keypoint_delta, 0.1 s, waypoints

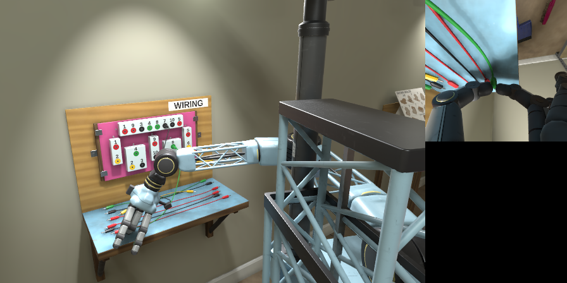R -311 575 868, -54 83 -14, 25 0 -97, 4, tips 0 -19 158, 30 119 161, 0 9 159, -30 119 162. Base. Camera 1342, 0 29 96, 100 1 0

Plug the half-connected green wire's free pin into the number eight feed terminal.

R504483505500499495498499504t500509496i500490507m500489495r500490507 B500500500
